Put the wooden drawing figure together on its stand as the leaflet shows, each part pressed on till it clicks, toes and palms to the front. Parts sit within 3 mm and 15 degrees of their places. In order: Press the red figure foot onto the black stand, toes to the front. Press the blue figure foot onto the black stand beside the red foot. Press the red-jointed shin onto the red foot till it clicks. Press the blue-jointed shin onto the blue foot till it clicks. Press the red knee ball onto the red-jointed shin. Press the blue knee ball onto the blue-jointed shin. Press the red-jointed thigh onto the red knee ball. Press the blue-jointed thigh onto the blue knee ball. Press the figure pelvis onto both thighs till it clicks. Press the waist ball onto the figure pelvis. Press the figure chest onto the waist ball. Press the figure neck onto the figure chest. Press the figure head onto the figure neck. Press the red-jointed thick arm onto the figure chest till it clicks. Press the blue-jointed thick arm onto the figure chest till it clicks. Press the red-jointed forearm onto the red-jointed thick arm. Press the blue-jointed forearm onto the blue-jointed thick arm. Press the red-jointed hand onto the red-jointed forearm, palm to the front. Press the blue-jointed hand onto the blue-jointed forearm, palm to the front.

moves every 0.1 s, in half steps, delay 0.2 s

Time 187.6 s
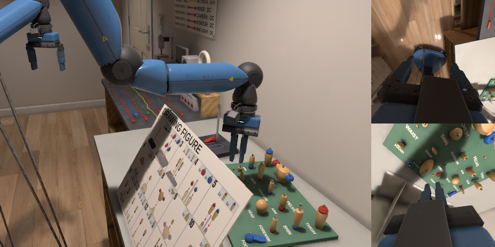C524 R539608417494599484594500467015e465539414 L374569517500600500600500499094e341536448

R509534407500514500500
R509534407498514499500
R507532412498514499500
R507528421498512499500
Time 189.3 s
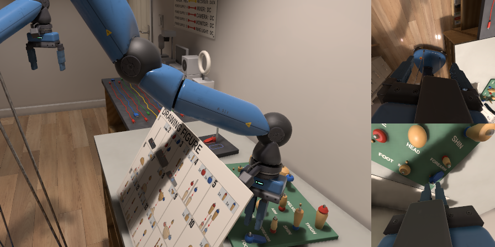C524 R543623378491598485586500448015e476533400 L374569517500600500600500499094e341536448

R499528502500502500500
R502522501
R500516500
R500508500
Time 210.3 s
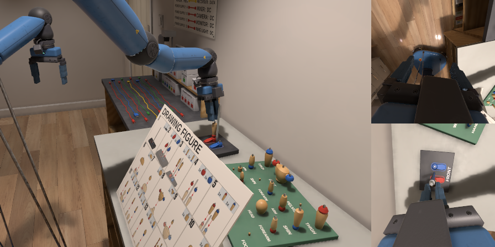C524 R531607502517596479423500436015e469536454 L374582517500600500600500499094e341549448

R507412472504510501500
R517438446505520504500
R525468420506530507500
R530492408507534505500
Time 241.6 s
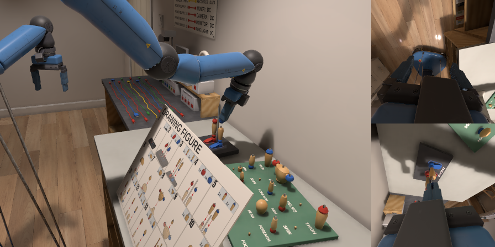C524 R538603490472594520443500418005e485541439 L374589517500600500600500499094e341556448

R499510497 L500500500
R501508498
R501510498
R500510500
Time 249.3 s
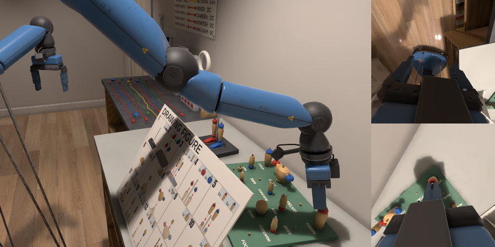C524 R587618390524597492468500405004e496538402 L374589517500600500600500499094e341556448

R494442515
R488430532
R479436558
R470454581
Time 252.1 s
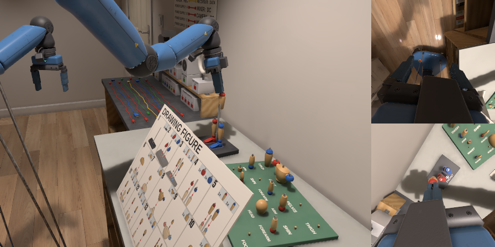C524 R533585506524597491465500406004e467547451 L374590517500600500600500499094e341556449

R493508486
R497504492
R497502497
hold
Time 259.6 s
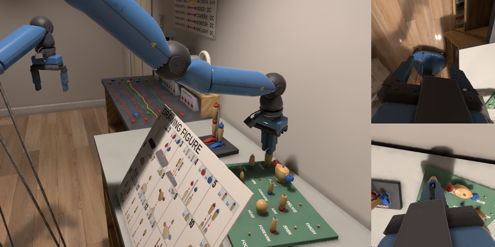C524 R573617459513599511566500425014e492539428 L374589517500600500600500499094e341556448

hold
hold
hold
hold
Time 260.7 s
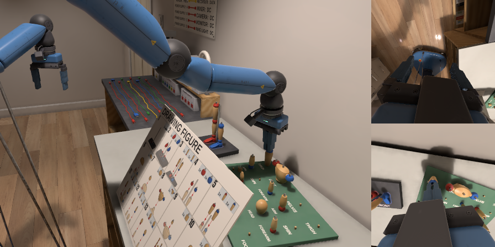C524 R574614459513599511566500425005e492535428 L374585517500600500600500499094e341552449

R498456499e498464499 L498456499e500460500
R500460500e498462499 L500460500e500460500
R500464500e500462500 L500464500e500462500
R500462500e500462500 L500464500e500462500
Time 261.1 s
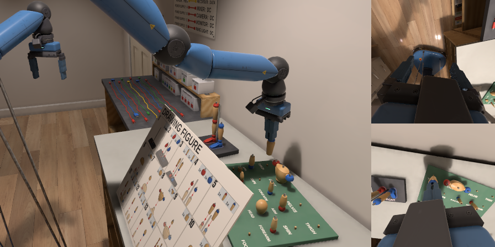C524 R573604459513599511566500425005e492527428 L374575517500600500600500499094e341543449

R500468500e502460501 L498470499e499462497
R500482500e504464501 L498482499e497472497
Re502484501
hold
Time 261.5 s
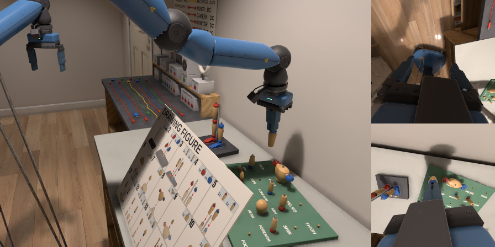C524 R573597459513599511566500425005e493518428 L374569517500600500600500499094e341536449

hold
L502498501
hold
R494496504500496500500
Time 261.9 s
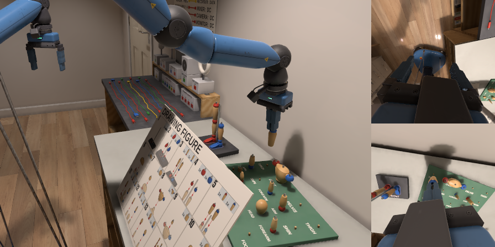C524 R574597459513599511566500425005e493518428 L374569517500600500600500499094e341536449

R485494511500490500500
R472492521500484500500
R460490531500478500500
R450486540500472500500
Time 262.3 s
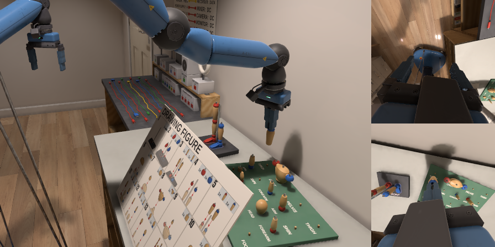C524 R570596462512599512571500430005e490521429 L374569517500600500600500499094e341536449

R444484544500468500500
R441484546500464500500
R441486546500464500500
R443486546500466500500
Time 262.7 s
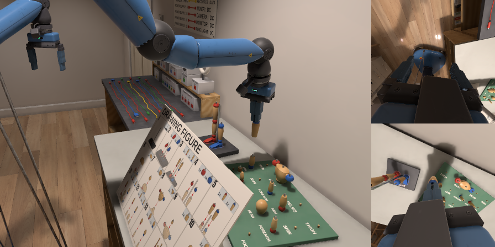C524 R558593471509599514586499449005e480528430 L374569517500600500600500499094e341536449

R442484548500466500500
R444484544502468501500
R447486541501470503500
R456490534499474502500
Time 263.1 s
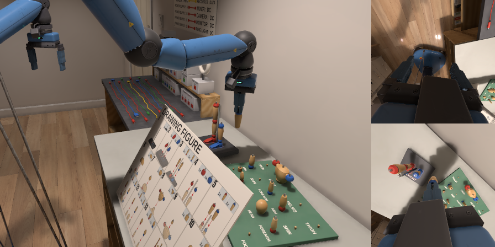C524 R546590481506598517596499473005e473532432 L374569517500600500600500499094e341536449

R468492526500480500500
R478494517500488500500
R486494509500492500500
R491496507500494500500
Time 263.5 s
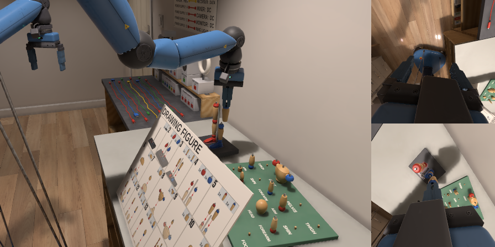C524 R538588487503599517599499488005e470533434 L374569517500600500600500499094e341536449

R494498504
hold
hold
hold
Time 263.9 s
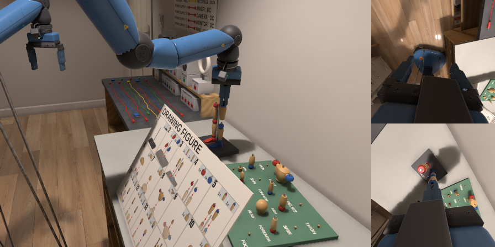C524 R537588488502599517600499491005e469534434 L374569517500600500600500499094e341536449

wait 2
R500500500
R499504502
R499508502
R499510502
R500510500
R500508500
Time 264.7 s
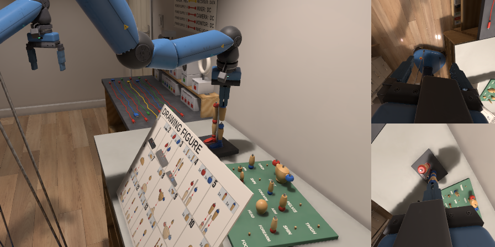C524 R536589489502599517600499491005e469534434 L374569517500600500600500499094e341536449

R498508499
R498508499
R500510500
R500508500
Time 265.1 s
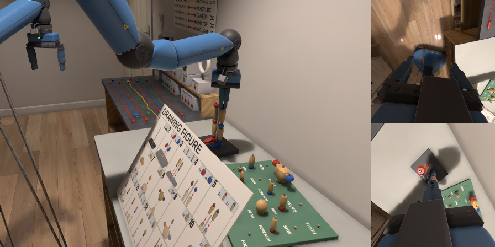C524 R536591489502599517600499491005e469534434 L374569517500600500600500499094e341536449

R501506498
R499510497
R498514499
R500516500
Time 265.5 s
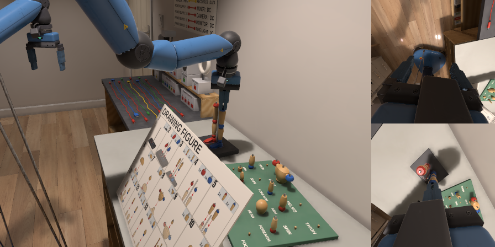C524 R537592489502598517600499491005e469534434 L374569517500600500600500499094e341536449

R498518499
R502502501500500500500
R500502500
hold
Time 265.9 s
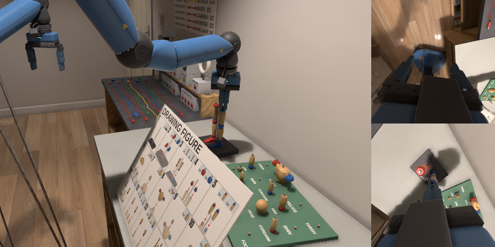C524 R536592489503598518600499491005e469534434 L374569517500600500600500499094e341536448

hold
hold
hold
R500502500499500502510
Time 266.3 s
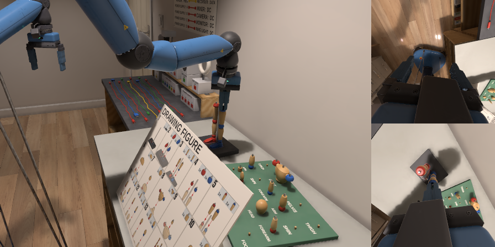C524 R537592489503598518600499491005e469534434 L374569517500600500600500499094e341536449

R500502500
hold
R499502497
hold
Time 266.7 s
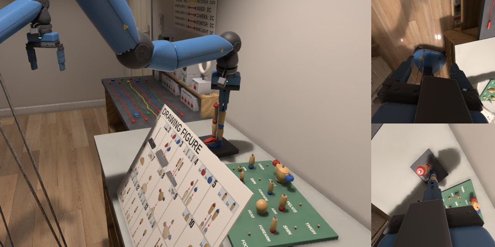C524 R537592489502598518600499491010e469534434 L374569517500600500600500499094e341536449

R498492499
R499476497499500502500
R500478483497506503500
R499494459492516503500
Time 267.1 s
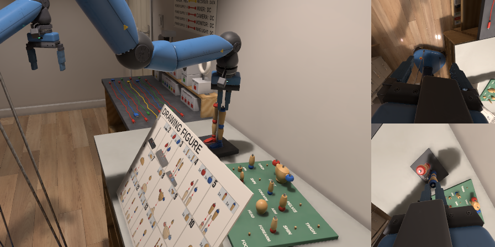C524 R536591489502598517600500491015e469534434 L374569517500600500600500499094e341536449

R498516439488526504500
R499530426486530503500
R497538419486532503500
R497538419485532505500
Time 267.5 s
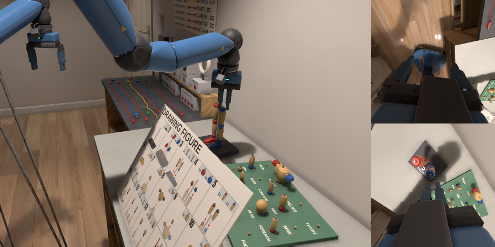C524 R536592479501599511597501477015e467536430 L374569517500600500600500499094e341536449

R497538421484532507500
R497538421484532507500
R497540421486532507500
R494538422488532508500
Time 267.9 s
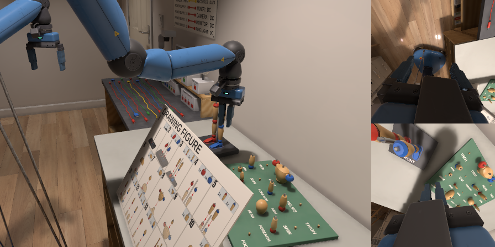C524 R536600461498600499588501453015e465538425 L374569517500600500600500499094e341536449

R494538422487532510500
R494538422487532510500
R495534425487532510500
R496534429489530511500
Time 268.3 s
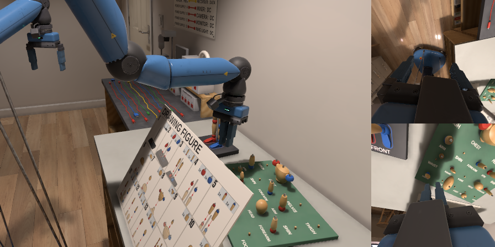C524 R534609444490599491574502433015e467538421 L374569517500600500600500499094e341536449

R497528441492524510500
R496520455493518506500
R497514469496512505500
R497510480497508503500
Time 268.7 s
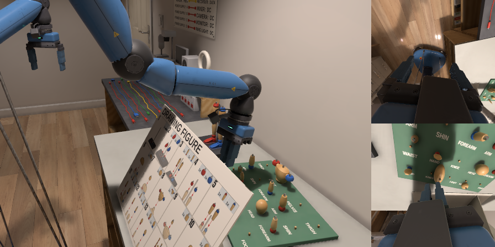C524 R534616429480597487558501419015e471536418 L374569517500600500600500499094e341536449

R500504489497506501500
R498502493
R500502496
hold
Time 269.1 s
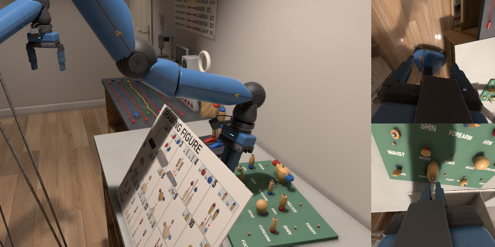C524 R533618425477596486553501415015e473535417 L374569517500600500600500499094e341536449

hold
hold
hold
R500510500500502500500
R502522501
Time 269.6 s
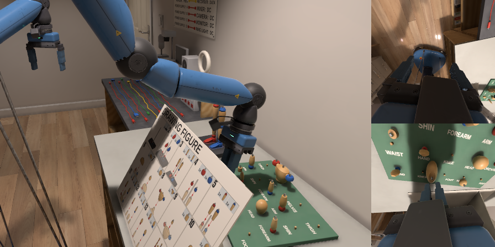C524 R533619425477596486553501415015e473535417 L374569517500600500600500499094e341536449

R500524500501502498500
R500520500
R500516500
R502508501
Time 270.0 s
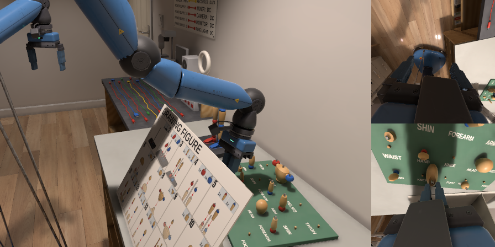C524 R533624425478597487552500415015e475534417 L374569517500600500600500499094e341536449

hold
hold
R498500499500500500486
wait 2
R500500500
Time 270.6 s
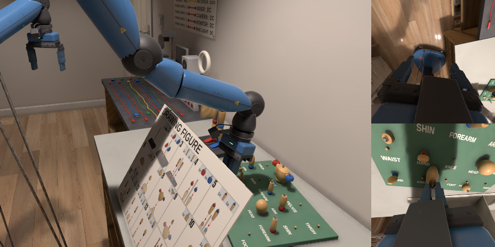C524 R533625425478597487552500415015e476534418 L374569517500600500600500499094e341536449

hold
hold
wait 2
R500484500
R499466502500502500500
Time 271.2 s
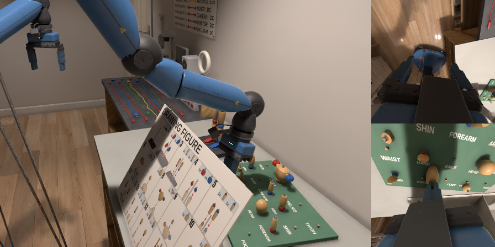C524 R533625425478597487552500415005e476534418 L374569517500600500600500499094e341536449

R501442509500506500500
R502424518500510500500
R501422537500520500500
R502430555499530502500
